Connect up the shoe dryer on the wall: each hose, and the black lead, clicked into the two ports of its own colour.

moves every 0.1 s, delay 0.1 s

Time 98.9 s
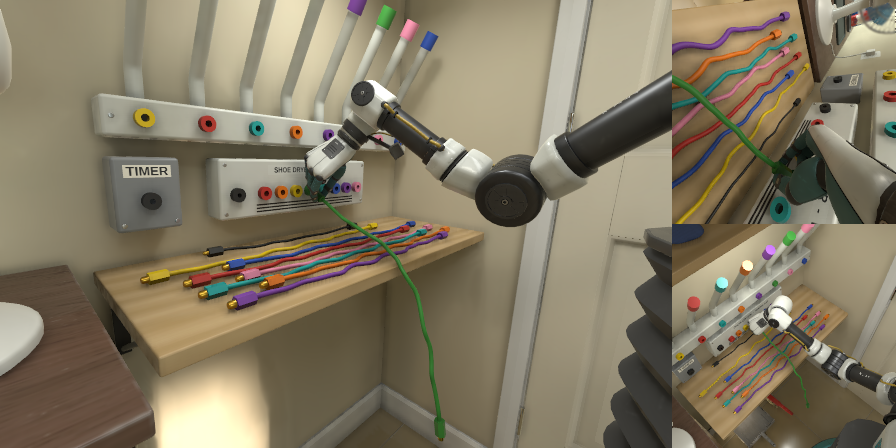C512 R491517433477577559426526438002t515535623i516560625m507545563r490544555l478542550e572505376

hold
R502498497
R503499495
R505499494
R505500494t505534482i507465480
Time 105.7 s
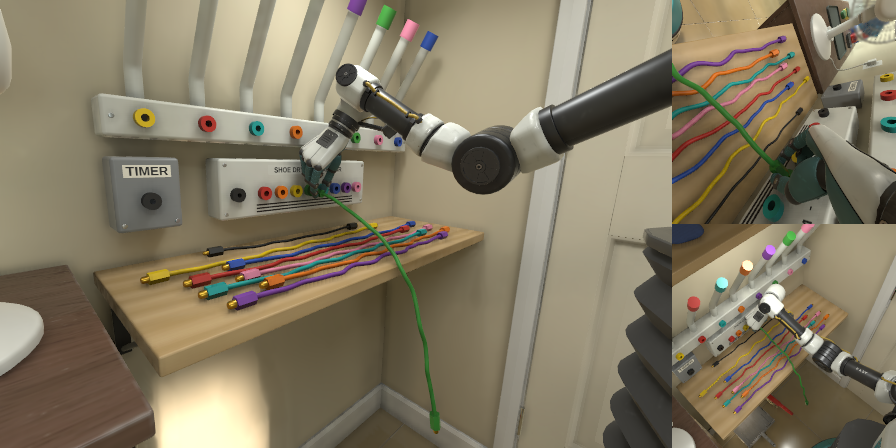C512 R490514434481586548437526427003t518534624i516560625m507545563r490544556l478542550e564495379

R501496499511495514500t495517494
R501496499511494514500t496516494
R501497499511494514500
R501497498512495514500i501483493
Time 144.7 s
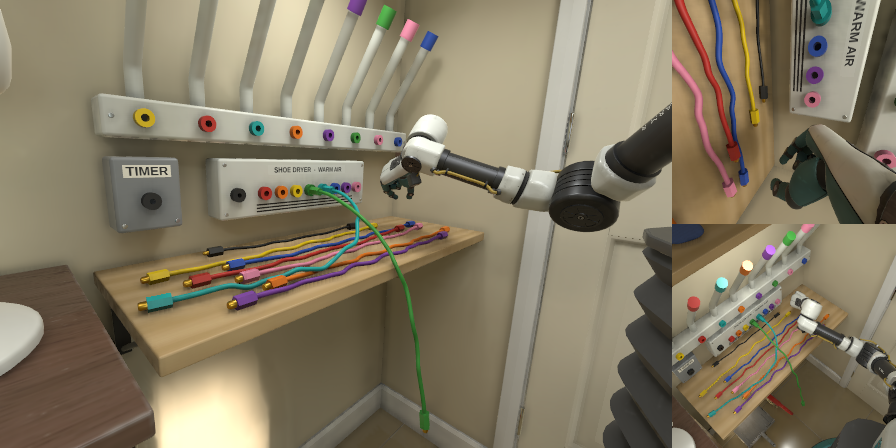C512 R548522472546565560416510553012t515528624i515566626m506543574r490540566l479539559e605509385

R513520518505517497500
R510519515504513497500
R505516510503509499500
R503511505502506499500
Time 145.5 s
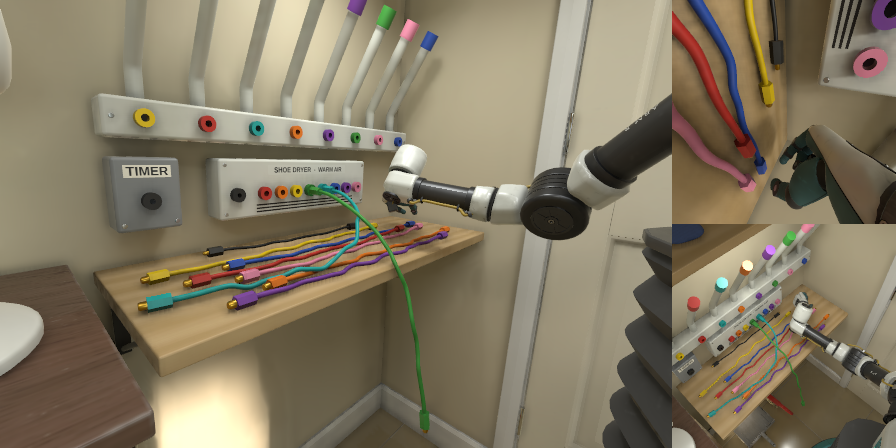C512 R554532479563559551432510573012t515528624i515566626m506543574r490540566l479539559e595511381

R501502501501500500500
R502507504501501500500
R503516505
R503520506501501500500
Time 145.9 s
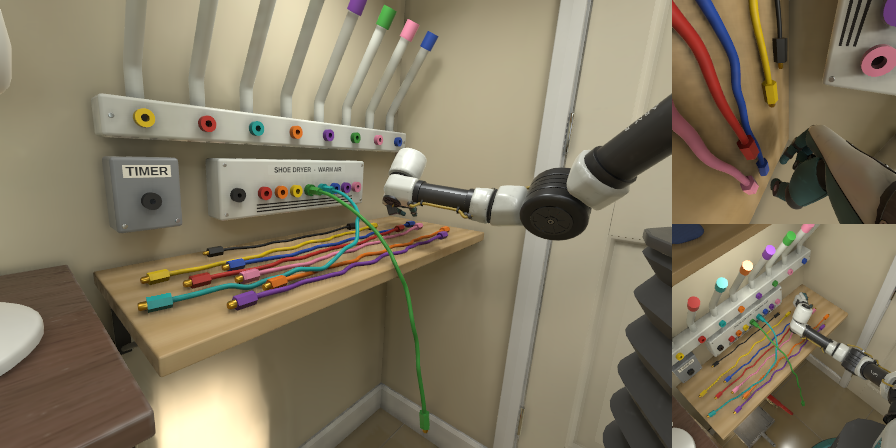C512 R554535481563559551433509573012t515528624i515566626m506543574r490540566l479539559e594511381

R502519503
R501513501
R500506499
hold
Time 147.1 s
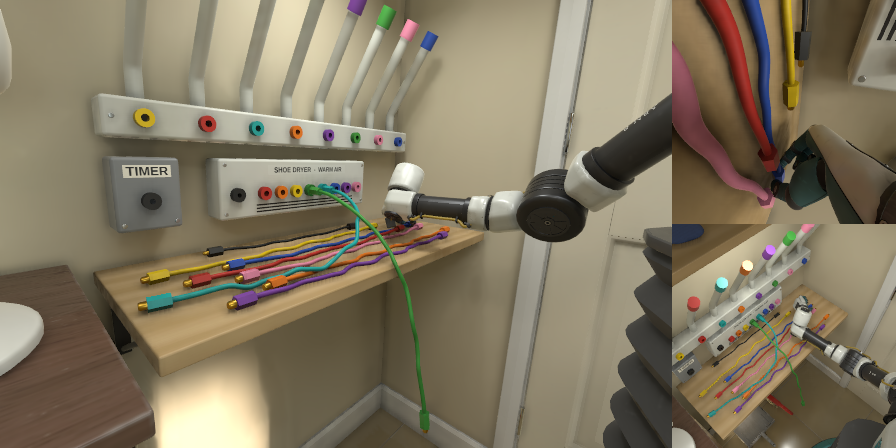C512 R555541482564558551433509574009t514526624i516557626m506544574r490540566l479539559e592512380

Rt501507499i501492498
Rt502520494i503482492m500500498r500500498l500501498
Rt504531489i506473486m500500497r500500497l501500497
Rt504532487i506471484m500500497l501500497
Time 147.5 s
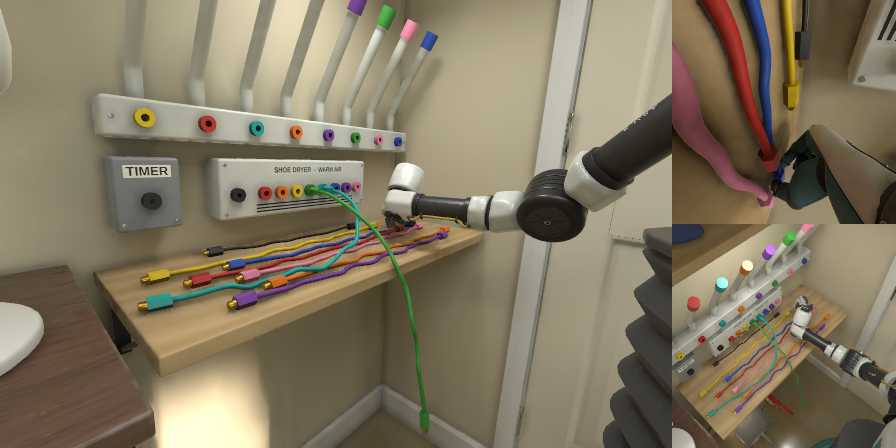C512 R555542482564558551433509574006t514529624i516555625m506544572r490540563l479539557e592512380

Rt504532488i506470485m500500497r500500497l501501497
Ri506470484m500500497r500500497l501500498
Rm500500497l500500498
R501498499m500500497r500500497l500500498
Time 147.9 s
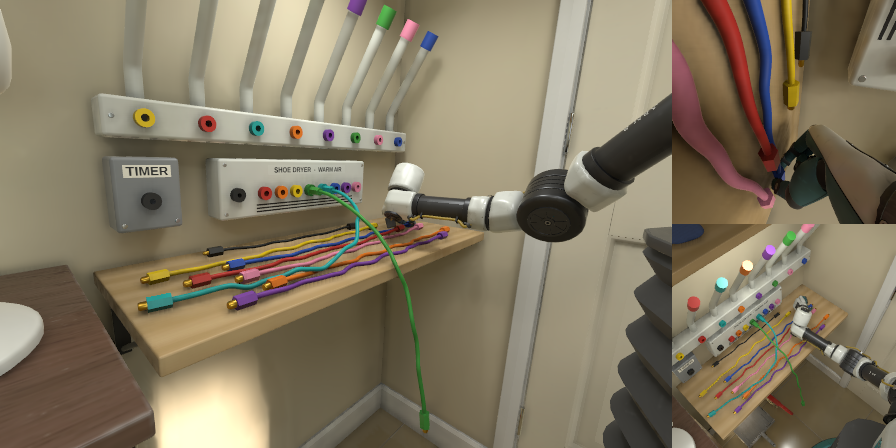C512 R555542482564558551433509574005t514529624i516555626m506544568r490540560l479540554e592512380

R501494499
R501489499m500500497r500501497l500501498
R501479499t504528489i505473486m500500497l500501498
R501472498t503520494i503481492r500501498
R501473498t503515496i502486495m500501498r500501498l500501499
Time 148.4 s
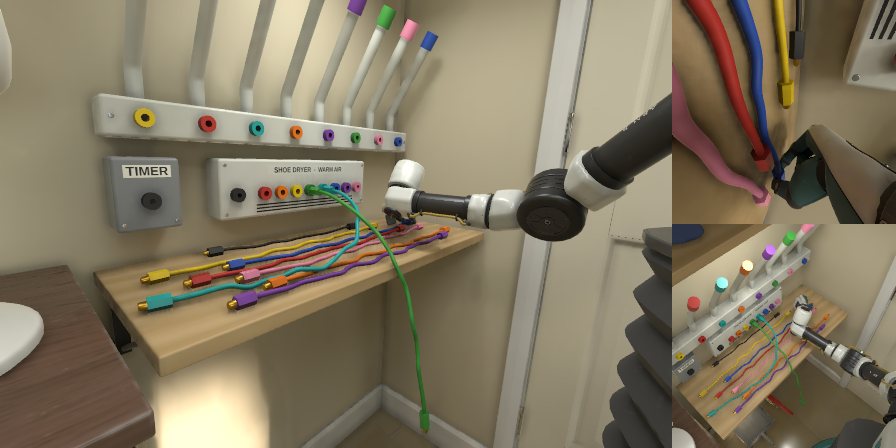C512 R555536482564558551433509574005t514529624i518555626m506544564r490541557l478541552e593511381

R501480498m500501498l500501499
R501488499i499485494r499501499
Rr499502500
hold
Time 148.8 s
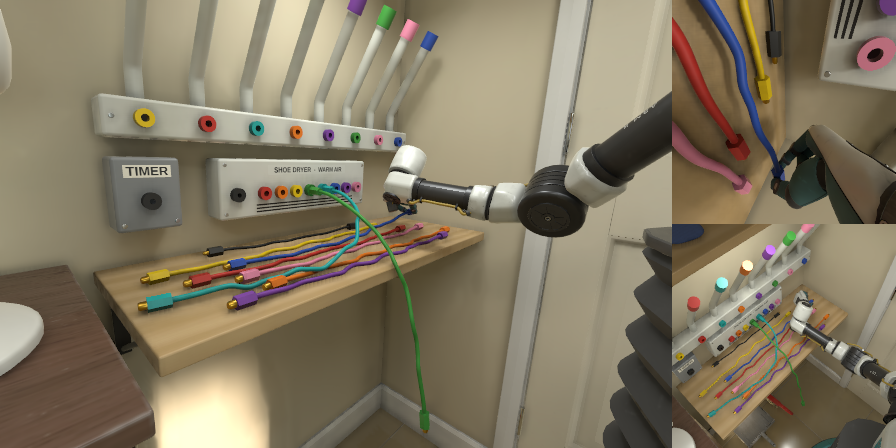C512 R555531482564558551433509574006t516529624i516556626m506545562r490542556l478542551e594510382

hold
R497495494t502517495i503483493
R493490489t502520494i503481492
R484483479i503480492
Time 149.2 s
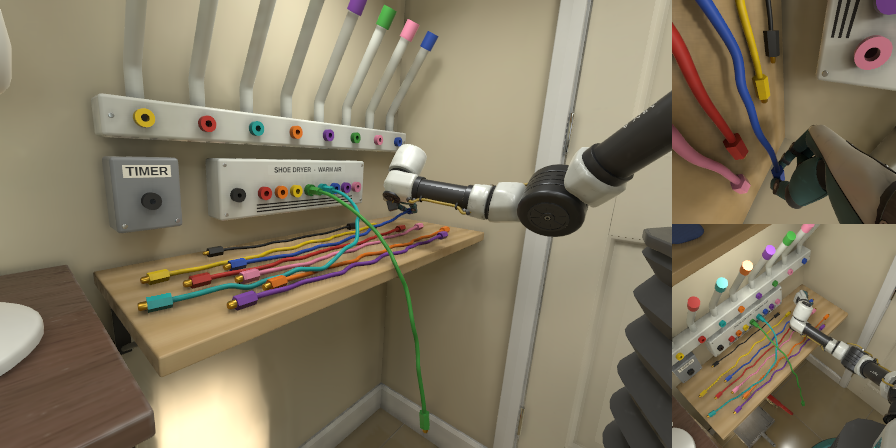C512 R554530481564558551433509574006t516529624i519555626m506545562r490543556l478542551e593510382

R476477470i501480491
R469473462
R466472459
R464473457
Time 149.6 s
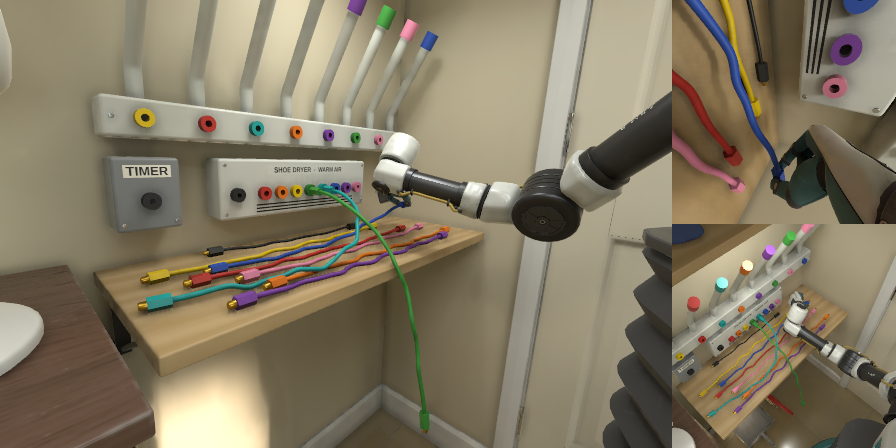C512 R545523471563558551433509574006t516529624i516555626m506545562r490543556l478542551e586512377

R465476459499498501500
R472481466498492502500
R482486476498485503500
R490491483497481503500t502523493i504479491
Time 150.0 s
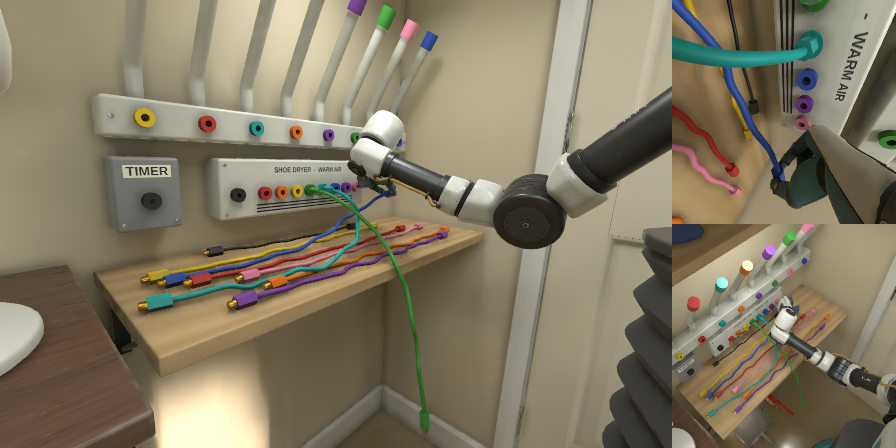C512 R532515457559560554428509569006t516529624i516555626m506545562r490543556l478542551e579514371

R492492486496480504500
R493492487495480505500t501520493i503481492
R493493487495479505500t501522492i504479490
R494493489496479505500i500478490
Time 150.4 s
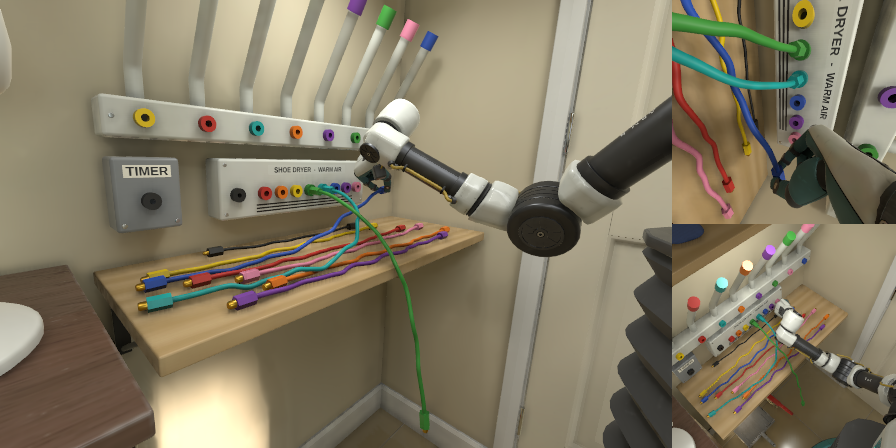C512 R528513453541565564413507548005t515530624i524555626m506545562r490543556l478542551e588516374

R494493489496479505500t505524491i497474486
R494494490496480505500t507528489i502470484
R494494490496480505500t508532486i505467481
R495494490496479505500t507536483i507464479
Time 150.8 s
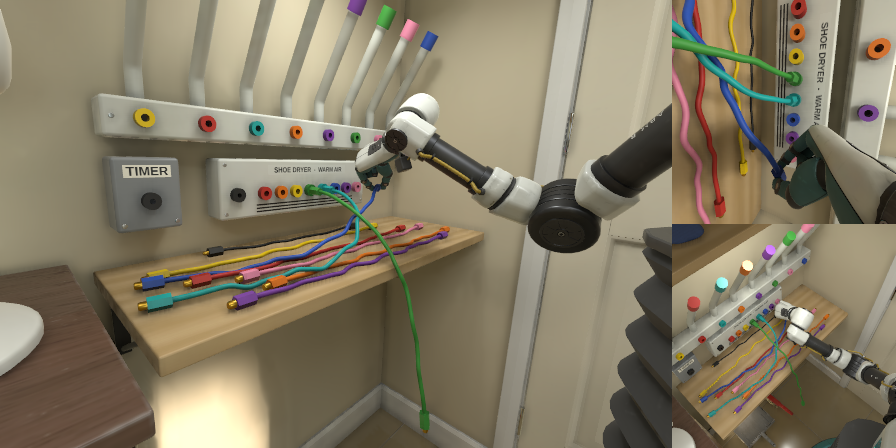C512 R524512449516571569402503520005t515530624i516555626m506545562r490543556l478542551e600514380

R495494491496479506500t507540480i509462475
R495495491497479506500t505539480
R494495492497479505500
R494495491498478505500i509462476
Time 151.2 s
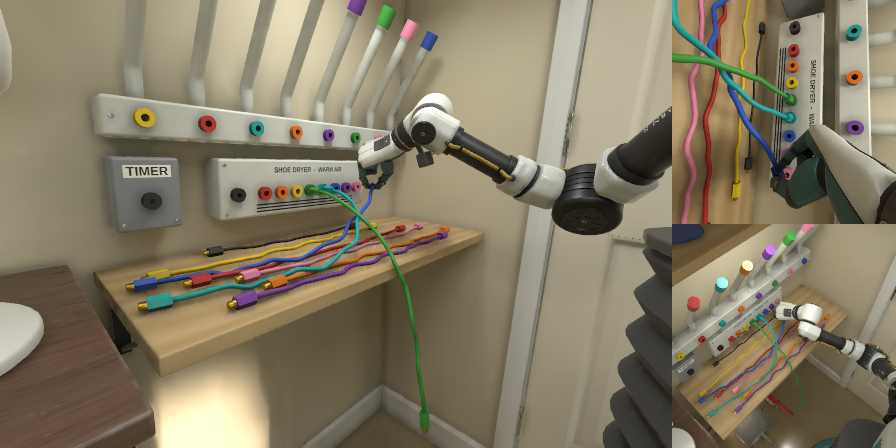C512 R521511446493573568400497493005t517530624i516555626m506545562r490543556l478542551e615506388

R494495492499479505500
R494496492499479504500
R493496493499479504500
R493496494499480504500
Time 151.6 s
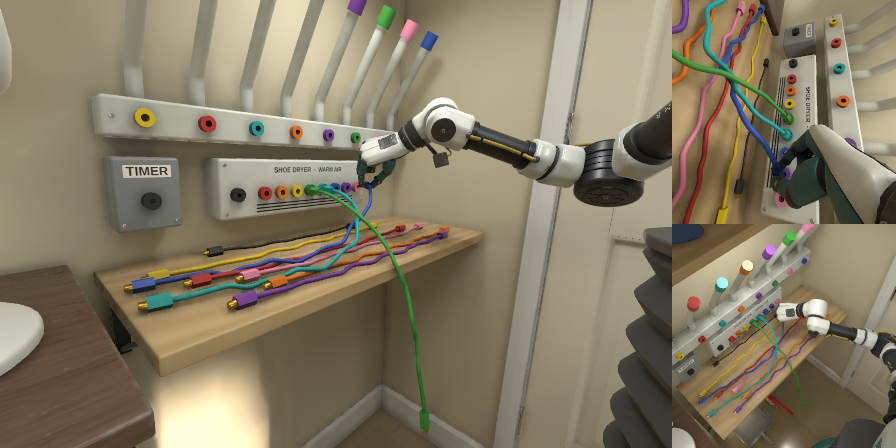C512 R518510443472573562406491467004t517531624i516555626m506545562r490543556l478542551e625494394

R492497494499481504500t502535484i508464479
R492496495499482503500t502534485i508465480r500500499
R492496496499483503500t501527490i506472486m500501499l500501499
R492497497499485503500t499520493i504478490
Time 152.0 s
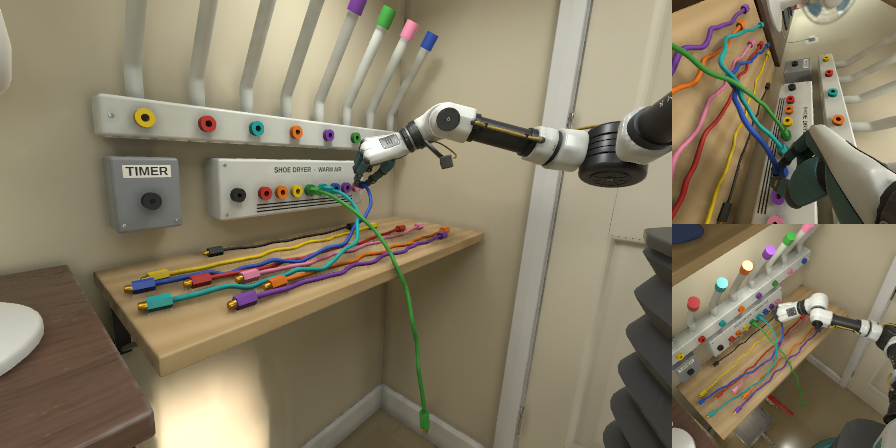C512 R515509442457572554415488449005t517530624i516555626m506545562r490543556l478542551e626489396

R492498498499486503500t499518494i504480491
R491499499499487502500
R491499500499488502500m500499501l501499501
R493500501499491501500i504480492
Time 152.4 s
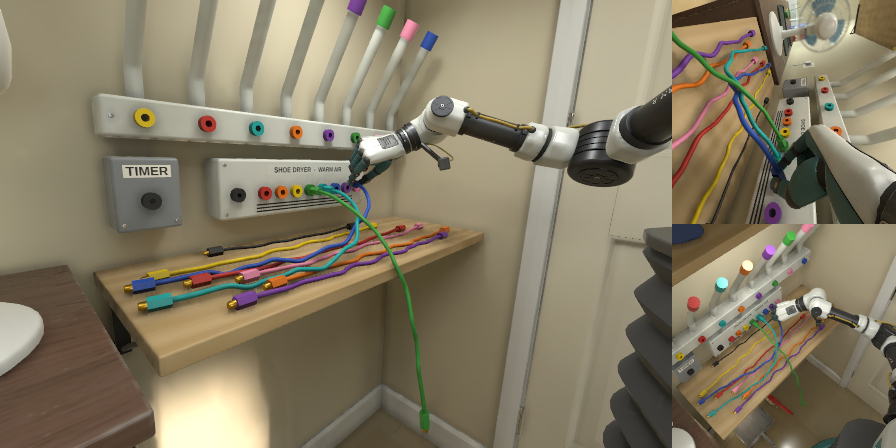C512 R511509442446571545426484435006t516529624i516555626m506546562r490543555l478543550e620491397

R495499502499493501500
hold
R499498500
R501498499500499500500
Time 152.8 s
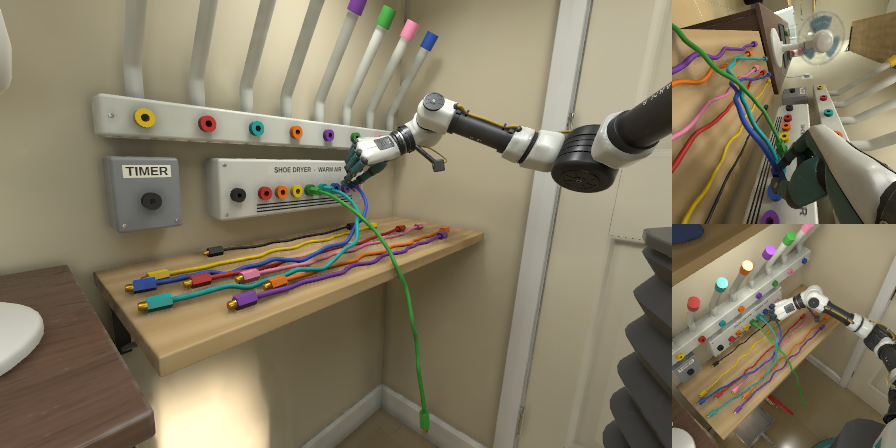C512 R509509443441571539432483429006t516529624i516556626m506545562r490543555l478542551e615492396

hold
hold
hold
hold
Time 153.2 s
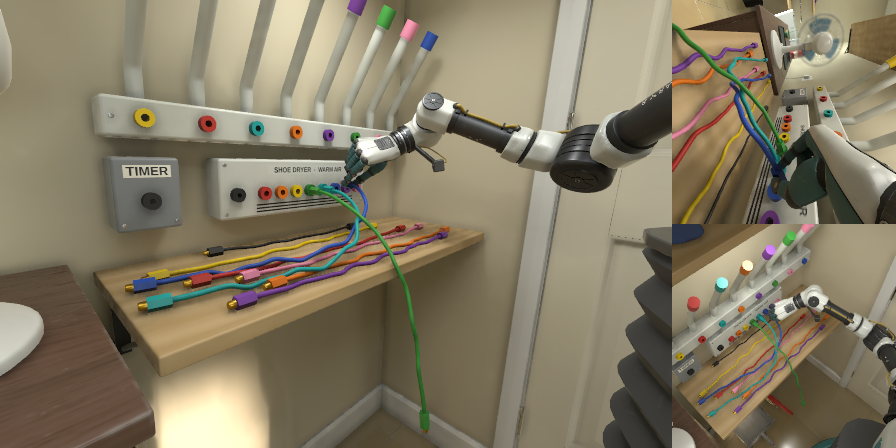C512 R509509443441571539432482429006t516530624i516556626m506545562r490543555l478542551e615492396

hold
hold
hold
Rt499519494i504479491
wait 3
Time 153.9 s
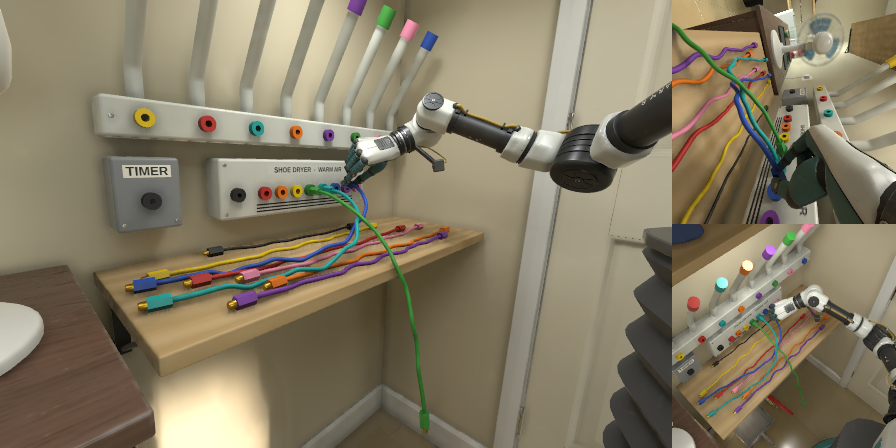C512 R509509443441571539432483429006t515530624i516556626m506545562r490543555l478542551e615492396

hold
hold
R499502502500498499500
R497506505500497499500
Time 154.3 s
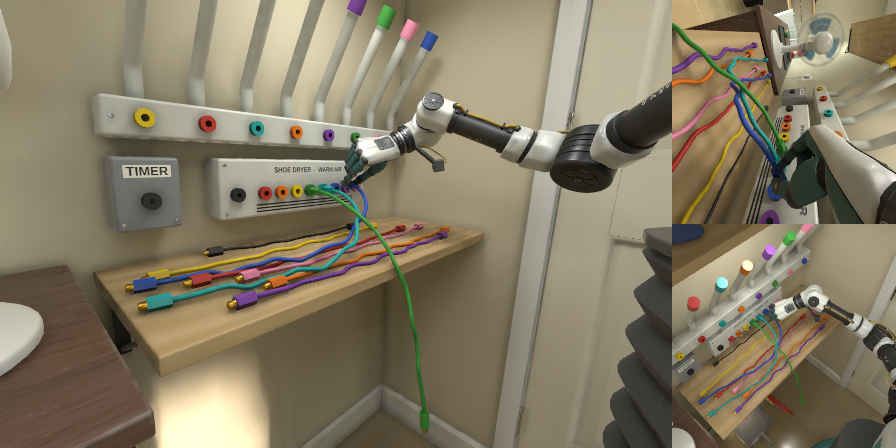C512 R509510443441571539432483428006t515529624i516556626m506545562r490543555l478542551e615492396

R494510509499495499500
R492510510499495499500
R492506508
R494501504
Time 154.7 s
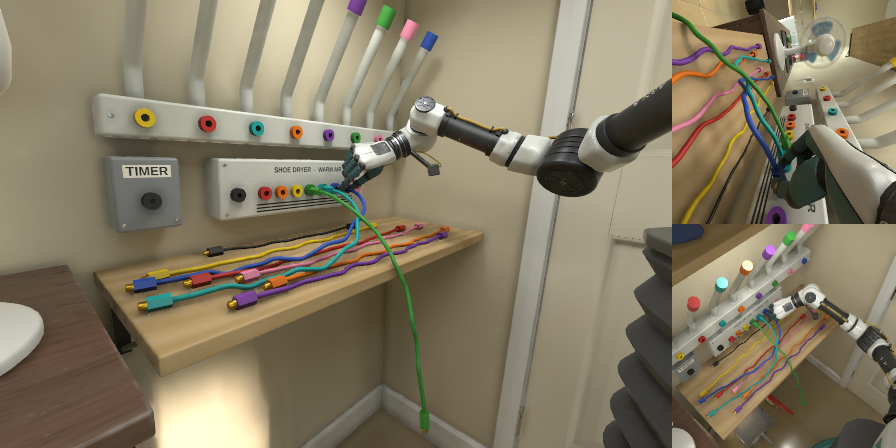C512 R506514447440572534436482425006t515529624i516556626m506545562r490543555l478542551e605494395

R497498501
Rt499523492i505475488
Rt499527490i506471486
Rt499531488i506468483
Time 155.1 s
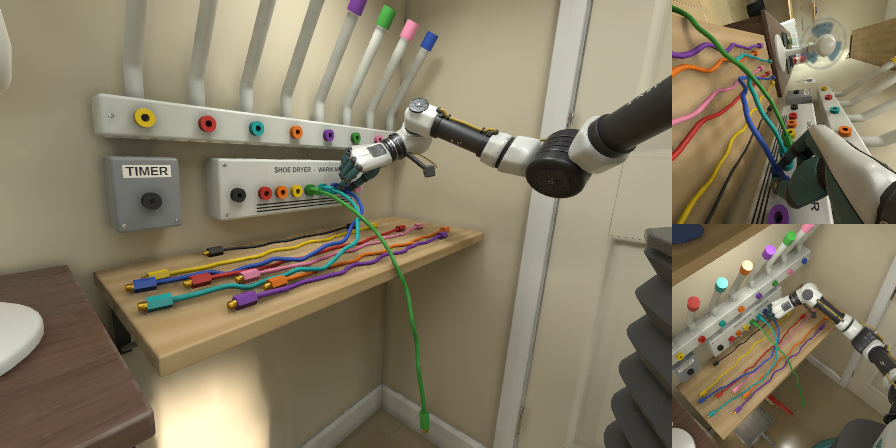C512 R505514447440572534436483425005t516530624i516555626m506545562r490543555l478542551e603494395

Rt500534485i507465480
Rt501538482i508462476
Rt501540481i508461475
R499496502499498498500t501539481
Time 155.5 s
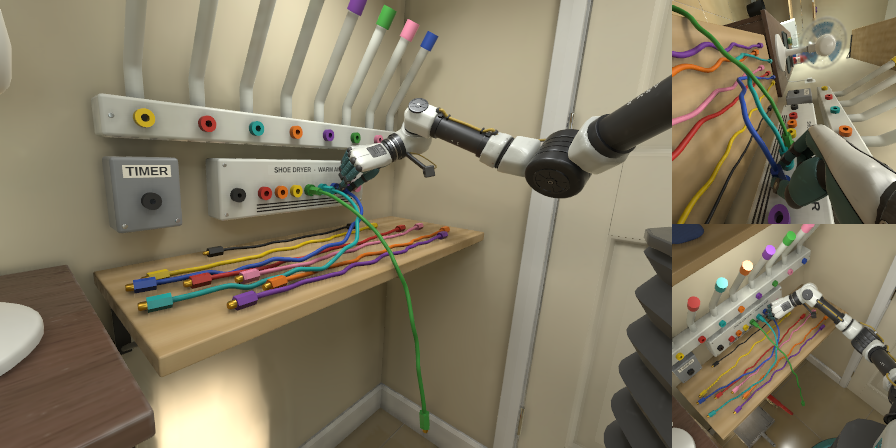C512 R505514447440572534436483425005t516530624i516555626m506545562r490543555l478542551e603494395

R499495504496495495500i508461474
R498494505494494494500
R497495505495495495500
hold
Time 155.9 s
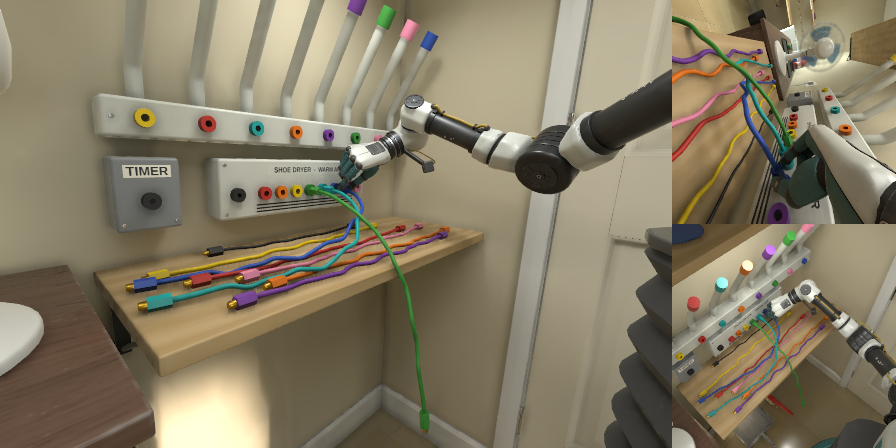C512 R505513448442577527440482422004t516531624i517556626m506545563r490543555l478542551e594491396

R497497502
R497498502500500500500
hold
hold
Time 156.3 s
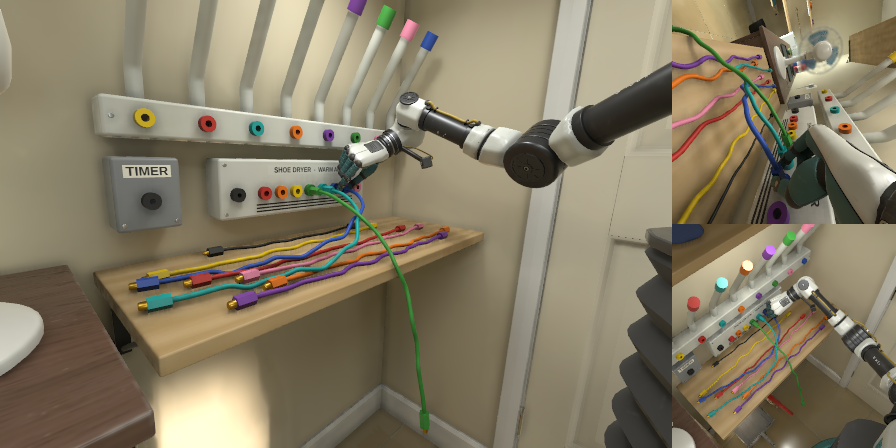C512 R505513448443579524441481422004t516531624i517556626m506545563r490543555l478542551e592490396

hold
R497498502503499502500t500536482i508460475
R496499503504497503500t500535483i508461476
R496499504504497504500
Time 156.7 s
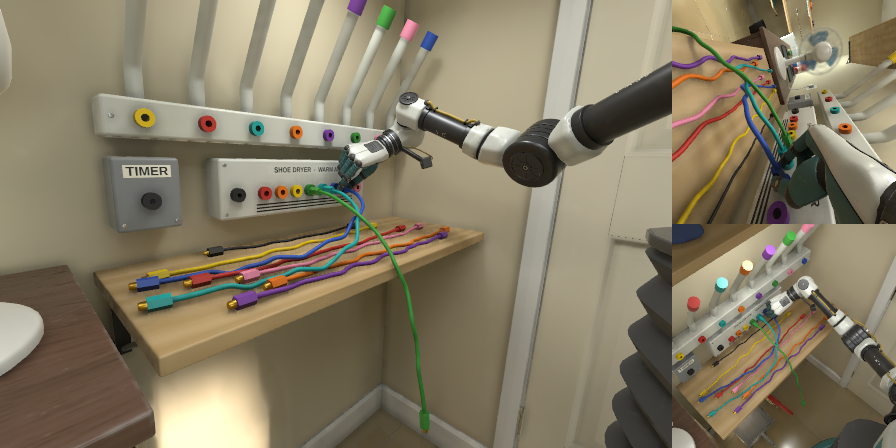C512 R505513448442577525442482420004t517531623i516556626m506545563r490543555l478542551e592490396

R495498504t499534484i507462477
R494498504502499502500t503534485i508463478
hold
hold
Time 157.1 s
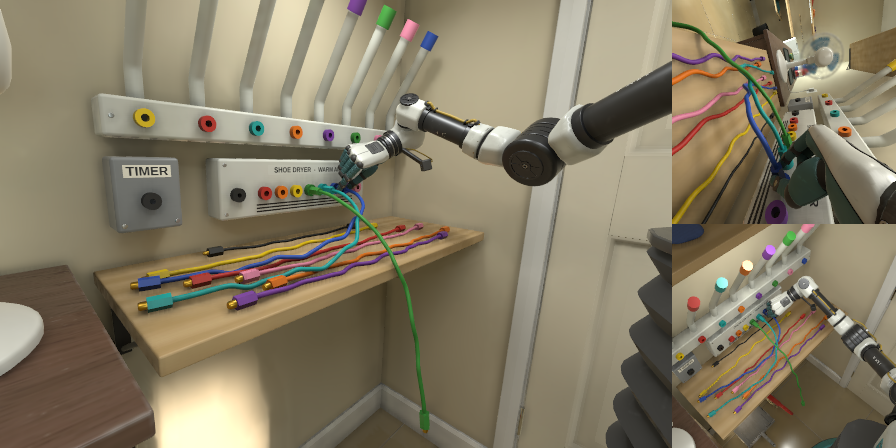C512 R505513449439576525445483418004t520531624i516556626m506545563r490543555l478542551e591489396

R496499504
hold
hold
hold
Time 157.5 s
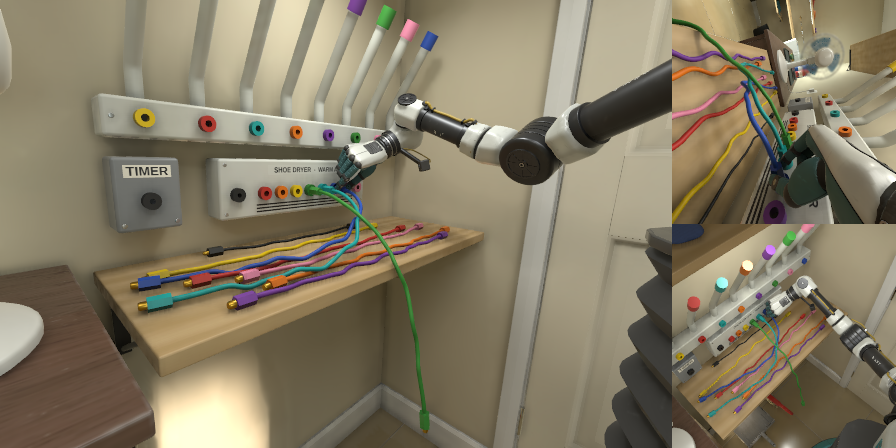C512 R504513449439575525445483418004t520531624i516556626m506545563r490543555l478542551e591489396

hold
R498498504499501499500
R498498506498501498500t500533485i508464479
R498498506
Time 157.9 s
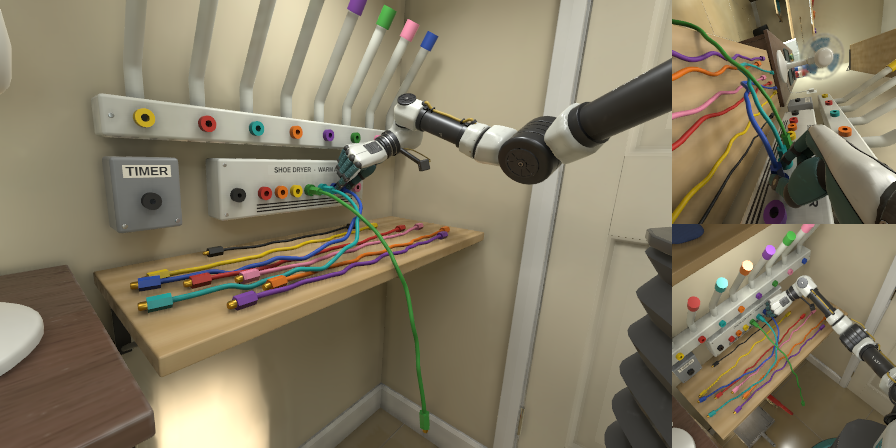C512 R504513449440577523445481418004t520532623i516556626m506545563r490543555l478542551e589488396

R497499506500500499500
hold
hold
hold
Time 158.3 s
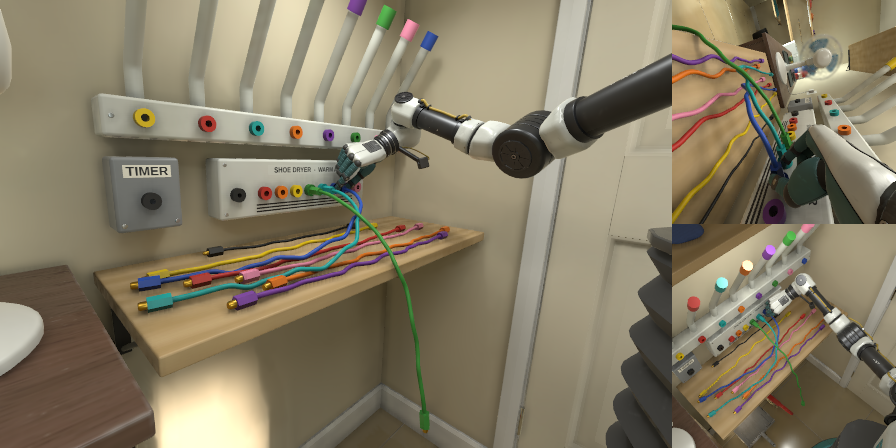C512 R504513449441577522446482418004t521532623i516556626m506545563r490543555l478542551e587487396

R501499503501502500500
R504500500
R505500498
R506500497
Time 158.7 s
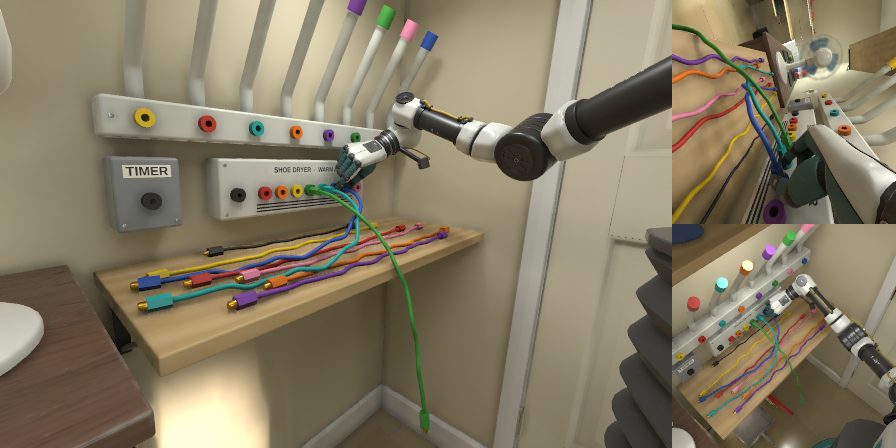C512 R504513449440577523445482418004t519531624i516556626m506545563r490543555l478542551e590488396

R506499497
hold
hold
hold
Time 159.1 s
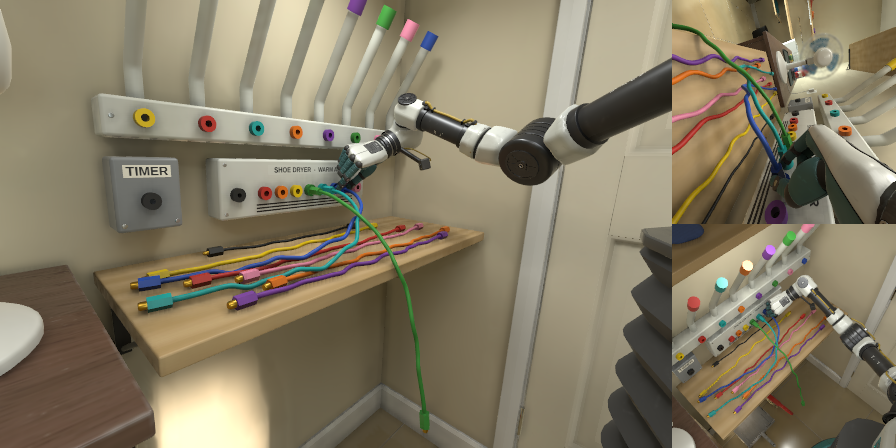C512 R505513449440577523445482418004t518531624i516556626m506545563r490543555l478542551e592489396

R504498499t501518494i503480492
R503498499t500501500i500499500
Rt500498500i497502500
R503498498t500497499i491504499
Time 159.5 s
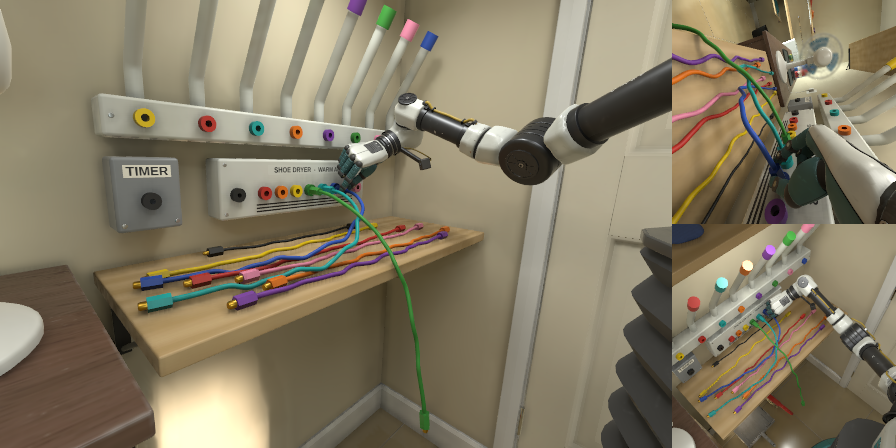C512 R505513449441577523445482419008t518529624i518559627m506545563r490543555l478542551e592489396

R505494497t500494500i497509499m500499503r500499502l500499501
R510490494500501500500t498496500i497509498m500499505r501496504l501498505
R518485489501506499500t498500501m500497506r500499505l500499504
R524482485502511498500t498503501i499501500m500500506r500499503l501498504
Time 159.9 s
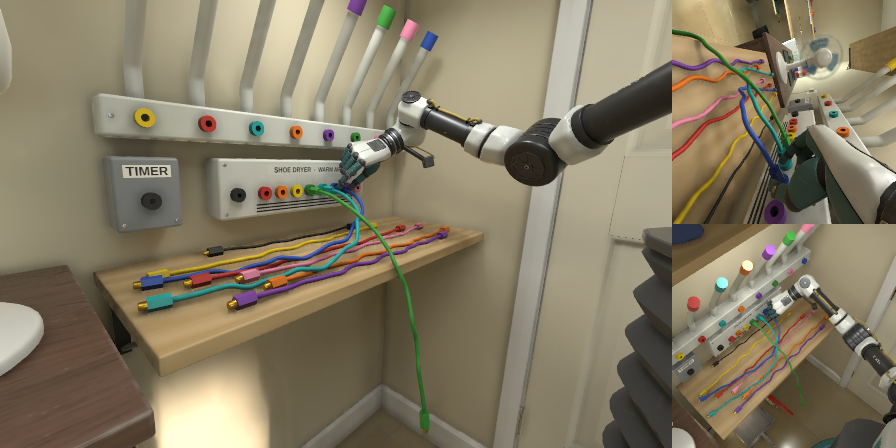C512 R508511448442577525443483420015t516525624i515567625m506543567r490540559l478540554e598490397

R528486486503515496500t499503500m500500505r500501505l500499504
R528493490504518496500i500498500m500501504l501499504
R525501496504520495500i500498500
R521506500505520495500m500500502r500500502
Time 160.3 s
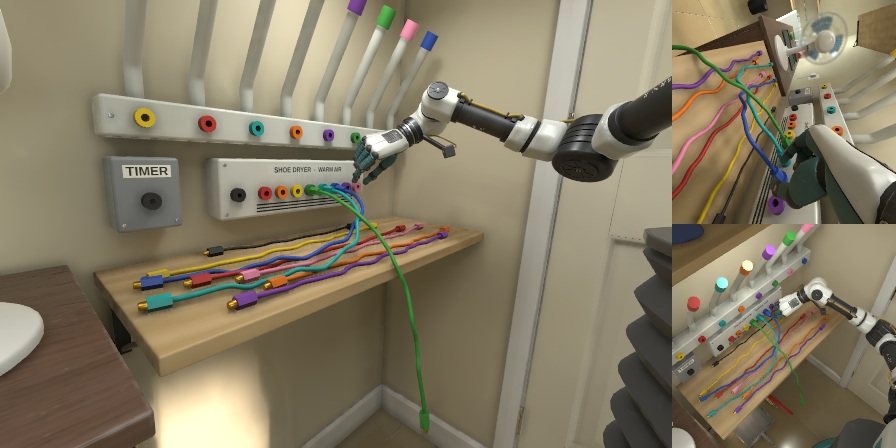C512 R519508445453579540426490434012t516528624i515567625m506543572r490541564l479539559e622485399

R519509503505520494500l500500501
R517509504505520494500r500499501
R517508503505520494500r500499501
R516507502505521494500
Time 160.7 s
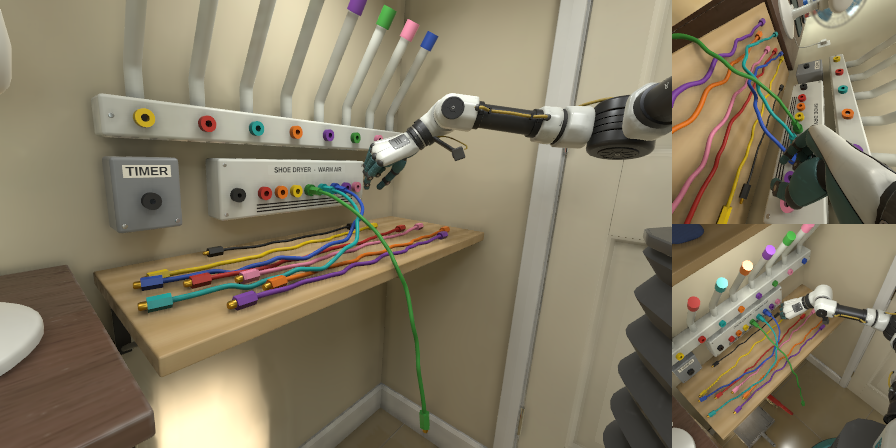C512 R526512447472579555411500455011t516528624i515566626m506543574r490540566l479539560e633476399

R517506502506521494500
R517505502506521495500
R518505501506520495500
R518505500506521495500
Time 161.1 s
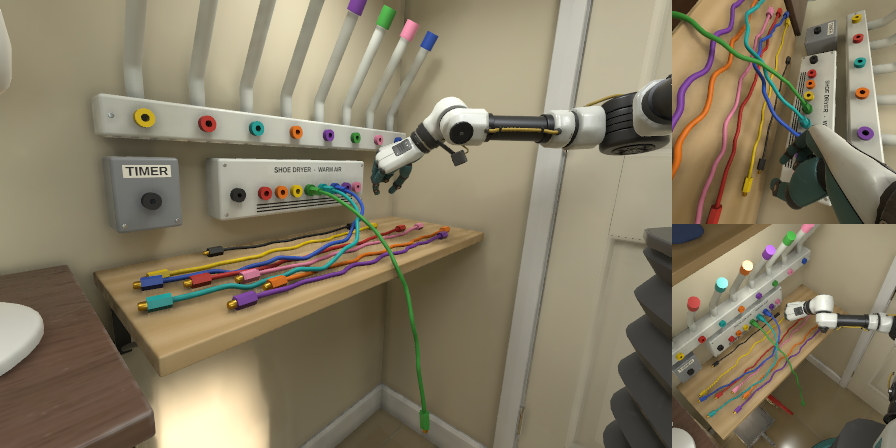C512 R534515448496575566402510483011t516528624i515566626m506543574r490540566l479539560e635477398

R520504500506521496500
R521504500507521496500
R523504500507521497500
R524506498507521498500
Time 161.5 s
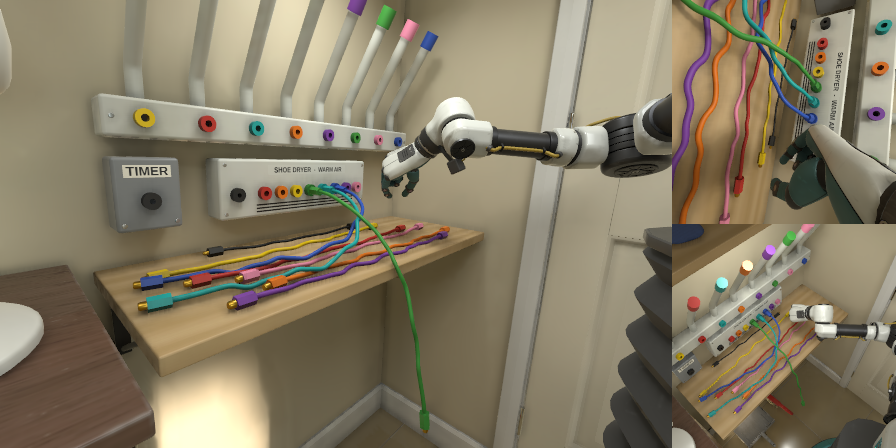C512 R541517448515570569401514507011t516528624i515566626m506543574r490540566l479539560e634490394

R526506498507521499500
R527507497506521500500
R528508496506521500500
R529509495506522501500
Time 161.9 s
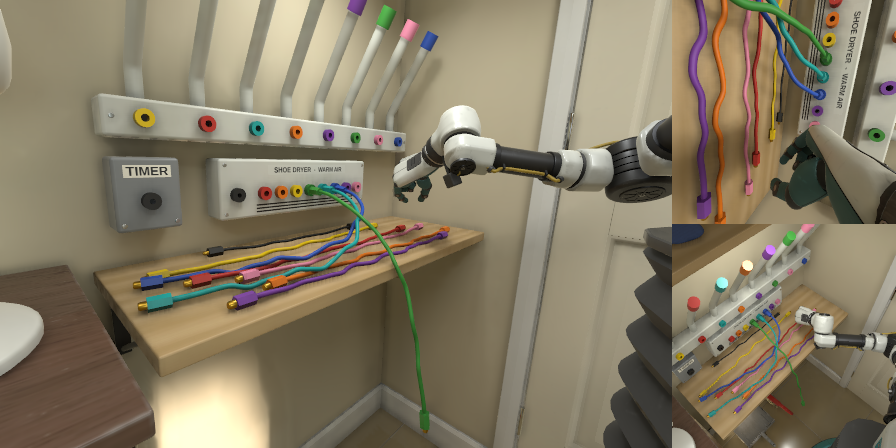C512 R552520448534565568407513534011t516528624i515566626m506543574r490540566l479539560e634498389

R530512495505521500500
R530514495505521500500
R526517496504519499500
R521519497504517499500
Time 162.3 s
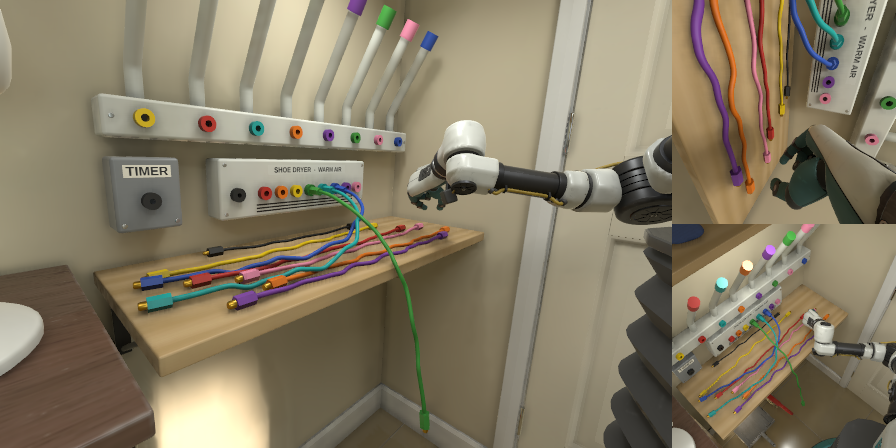C512 R564525446551561560419510558011t516528624i515566626m506543574r490540566l479539560e633507382

R513517499503513498500
R506515500502509498500
R501509500
R500504500
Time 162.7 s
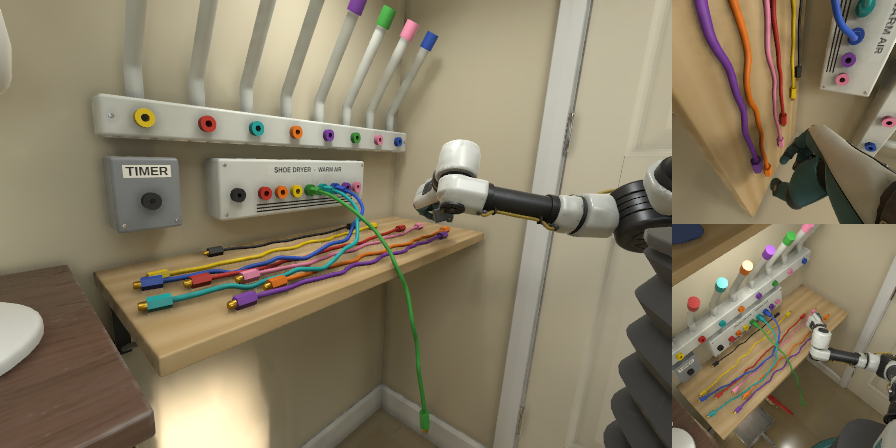C512 R567532445560559554428510569011t516528624i515566626m506543574r490540566l479539560e628516375

hold
hold
hold
R501500499501501502500
R502503500502501504500
